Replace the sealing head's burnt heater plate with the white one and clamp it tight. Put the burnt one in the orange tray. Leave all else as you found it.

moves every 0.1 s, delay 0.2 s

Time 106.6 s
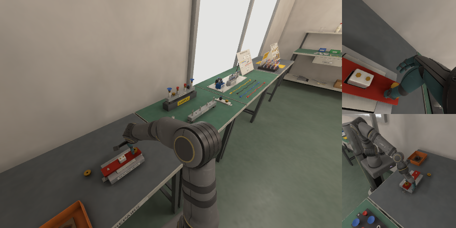C535 R445638373500600500456500590060t517498604i518571606m503571605e512557306

R513500513t495511500
R517501507t493507500
R518501500t491502500
R517501493t490498500
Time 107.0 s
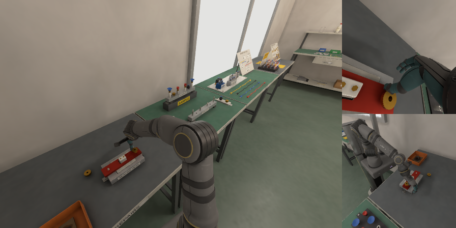C535 R446638378500600500456500590045t521513604i518571606m503571605e513558307

R513501487t491494500
R509501483t493490500
R501501482t497487501
R497501482t501486501
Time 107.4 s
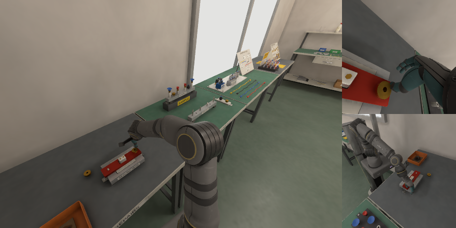C535 R450638376500600500456500590039t509519603i518571606m503571605e514556303

R498500480t504489500
R502498479t506492500
R504498483t507497500
Rt504502500
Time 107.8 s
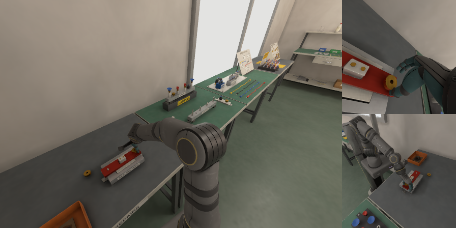C535 R450638370499600500456500590054t509504604i518571606m503571605e514554299

Rt502505500
hold
hold
hold
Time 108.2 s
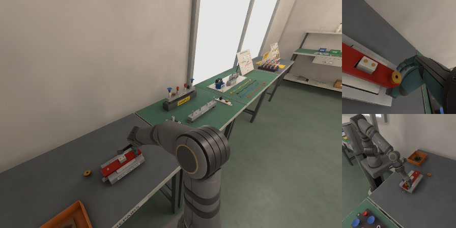C535 R451638367500600500456500590051t513507604i518571606m503571605e513553296

hold
R498500506
R494501511
R489501512e501508520
R484501510500500499500
R483501510
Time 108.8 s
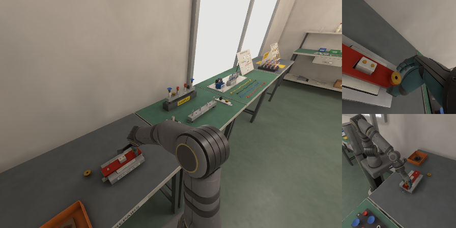C535 R450638369499600500456500590051t513507604i518571606m503571605e513554299

R484500513t501503501
R489500517t500505501
R494500520t500508501
R501500520t498511500
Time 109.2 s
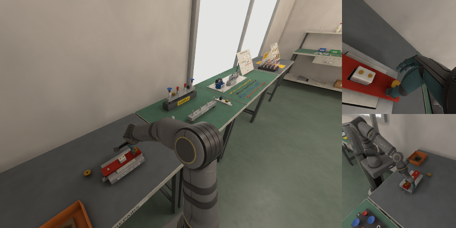C535 R445638372500600500456500590057t514501604i518571606m503571605e512556305

R508501518t495512500
R514501513t492510500
R518501507t490505500
R518501499t490500500
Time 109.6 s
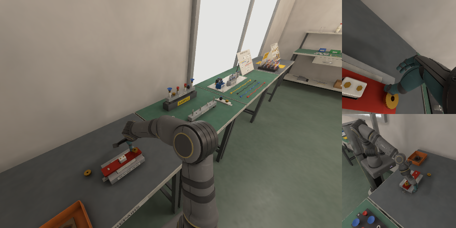C535 R445638377500600500457500590047t519512604i518571606m503571605e513558308

R517501493t493496499
R513501487t495494499
R507500483t498491500
R501500482t501490500
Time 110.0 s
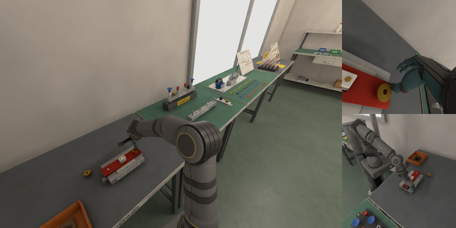C535 R450638376500600500456500590041t508517604i518571606m503571605e515557305

R494500484t503490501
R489500488t506491500
R484500494t508494501
R483500501t509498501
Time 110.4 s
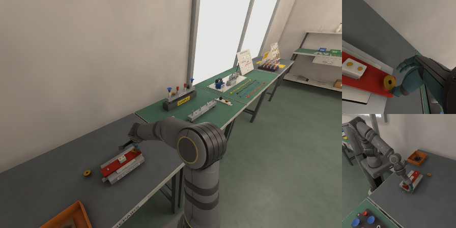C535 R450638372500600500456500590051t505508604i518571606m503571605e514555301

R484500508t509502501
R488500514t508506501
R494501518t505509500
R501501519t501511500
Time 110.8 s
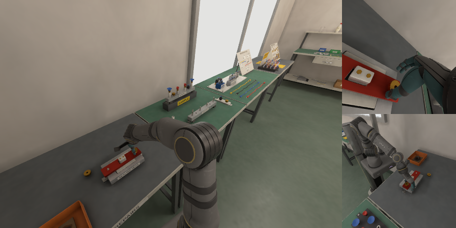C535 R445638373500600500456500590060t515498604i518571606m503571605e512556305

R508501517t498512500
R513500513t495510500
R518501507t493507500
R519501499t491502500
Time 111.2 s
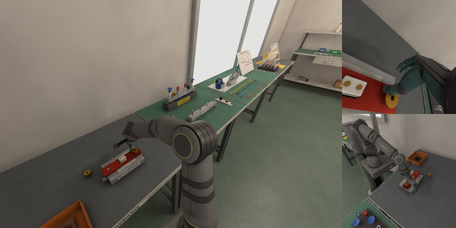C535 R445638377500600500456500590047t522511604i518571606m503571605e513558308

R518501492t489498501
R517502484t490493501
R515501479t492489501
R508500473t497487500
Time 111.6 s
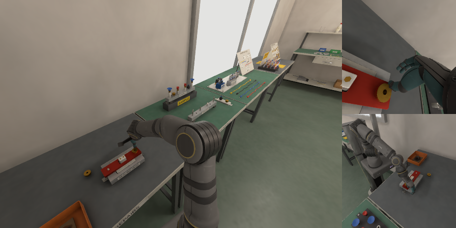C535 R450638377500600500457500590038t513520604i518571606m503571605e514556304

R500499472t500488500
R497499479t503496500e499494484
Rt504500500
Rt504502500
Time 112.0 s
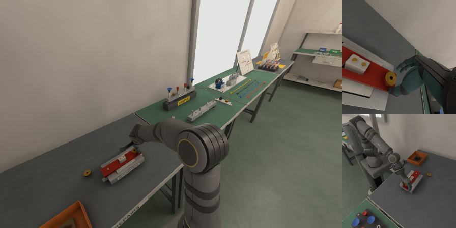C535 R452638369500600500456500590052t508507604i518571606m503571605e514553297

hold
hold
hold
hold
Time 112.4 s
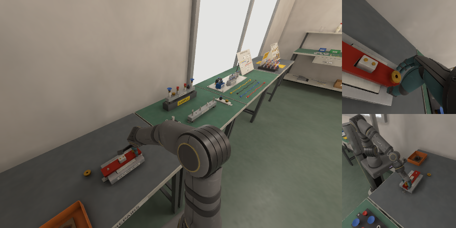C535 R451638367500600500456500590051t512508604i518571606m503571605e514553297

R499488500
R496478499500498500500
R481472492500494500500
R463474484500489500500
R446481477500484500500
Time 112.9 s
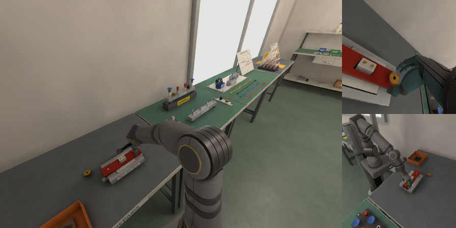C535 R450633367500600500455500589051t512508604i518571606m503571605e514552295

R437488473500480500500
R433495471499478500500
R431498470499476501500
R431502470499475501500e479521538
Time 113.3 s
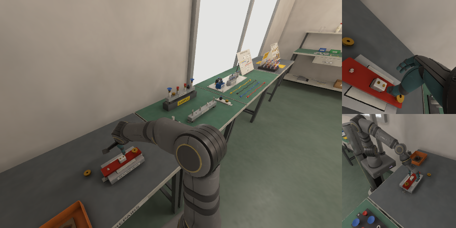C535 R432628359501600500439500579051t512508604i518571606m503571605e512554300

R431505470500475501500e474525538
R434512471500477501500
R439519473500479501500
R451528478500482500500
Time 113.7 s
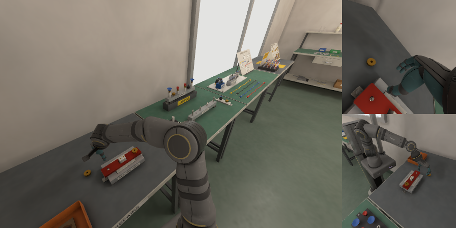C535 R408630349500600500419500558051t512508604i518571606m503571605e505561311

R465534485500485500500
R479534491
R490529496500494501500
R497519499
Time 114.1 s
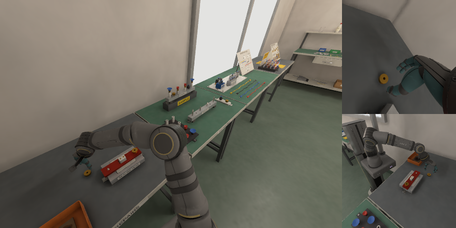C535 R397640344501600500411501545051t512508604i518571606m503571605e495569318

R500510500
hold
hold
hold
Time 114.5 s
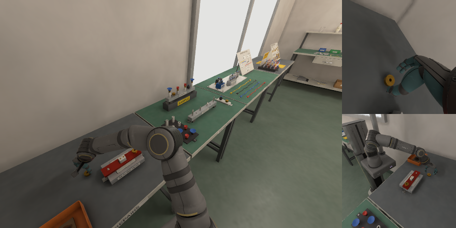C535 R397644343500600500410500543051t512508604i518571606m503571605e494571319

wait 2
R500508500t500506500i500496499m500495500
R500515500
R500520499i500495500m500495500
R501519499t500504500i500495500m500495500
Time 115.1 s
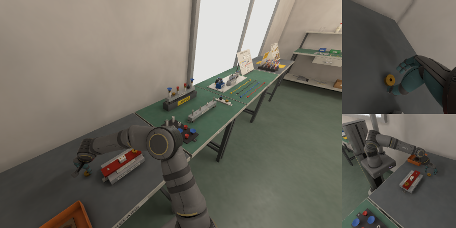C535 R396646343500600500410500543042t512512604i518567605m503567605e493571319

R501513500t500504500i500495500m500495500
Rt500504500i500495500m500495500
Rt500504500i500496500m500495500
Rt500504500i500496500m500495500
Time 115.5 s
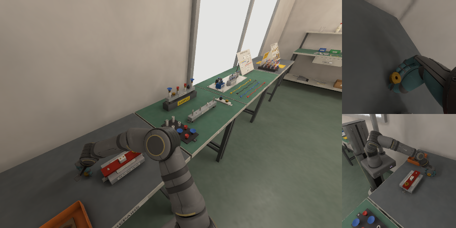C535 R397651343500600500410500543032t512517604i518561605m504561605e492572319

Rt500504500i500496500m500495500
Rt500504500i500496500m500495500
Rt500501500i500496500m500495500
Ri500499500m500499500
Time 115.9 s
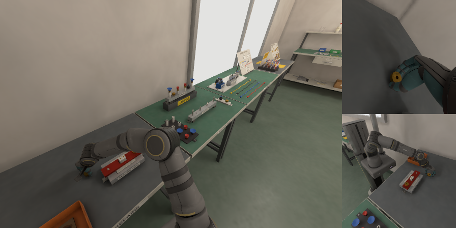C535 R397651343500600500410500543025t513519605i518556605m503555606e492572319

Rt501506499i500498499m500499499
Rt501512498i500495499m500498499
Rt501515496i500493498m500496498
hold
Rt501513497i499491498m500494498
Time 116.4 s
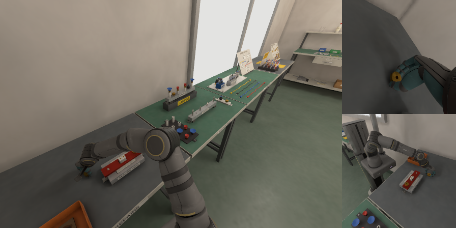C535 R397651343500600500410500543023t513521604i518557605m503556605e492572319

Rt500509498i499493498m500495498
Rm500495499
hold
R501498500500499500500i500494499m501496499
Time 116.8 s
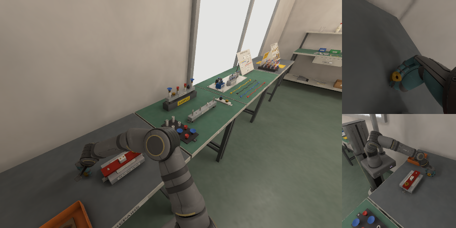C535 R397651343500600500410500543022t513521604i517556605m503555605e492572319

R500490500501493500500
R501479500500484500500e516510517
R504466500500467499500e527525531
R510456500500451499500e530541540
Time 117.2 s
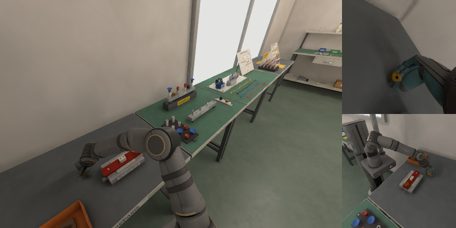C535 R397649343500600500408500538022t513521604i518556605m504555605e493573321

R518452501500437500500
R527454501499429501500t501512497i500492498m500495498
R536463501499425502500t501513497
R543473500498424501500t501514496i499491497
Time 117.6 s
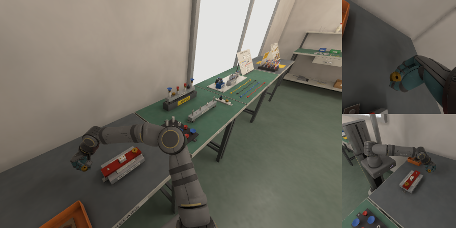C535 R400635343502600501402502482022t513521604i518556605m504555605e501586332

R548484499498425501500
R550492498498428500500
R547501498499436500500t501514497e481516499
R542508498499447499500
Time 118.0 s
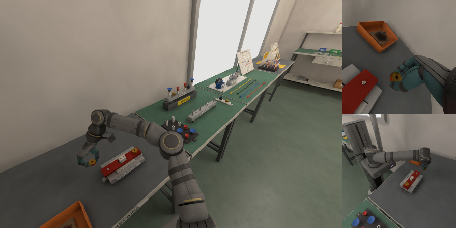C535 R414629343500600501444501417022t513521604i517556605m503555605e497595335

R531515498499464499500
R520517499
R510514499500491499500
hold
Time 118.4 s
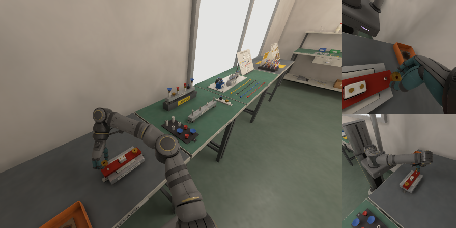C535 R425632342499600500487500401022t513521605i517556605m503555605e495599335

Rt500510498i500494499m500496499
R501501500
hold
hold
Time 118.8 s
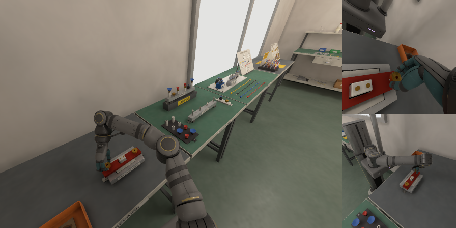C535 R426634342500600500490500401023t512521605i518556605m503555606e495599335

hold
R500502499t501511497i500493498
R500504498t501512497
R500507498
R500507499500501500500
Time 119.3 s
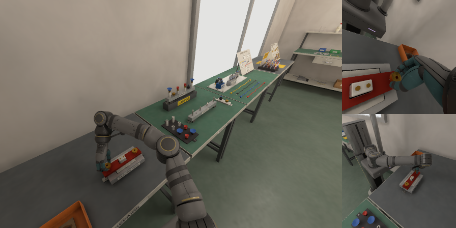C535 R426635342500600500490500401022t512521604i518556605m503555606e495600336

R500505500500508500500
R501503501500517500500
R502501500500533500500t501513497i499492498m501495498
R501501500500548500500e553492507
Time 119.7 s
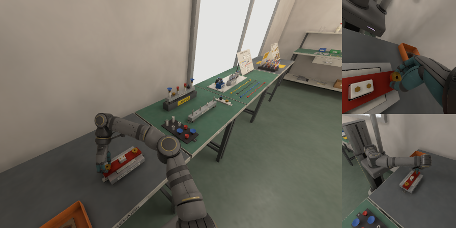C535 R426637342500600500484500401022t512521604i518556605m503555606e497600336

R501500500500562500500t503514497
R501500500500571500500t504516496i499491497m500494498
R501500500499576500500i499490497e562460484
R501500500499577501500m500493497
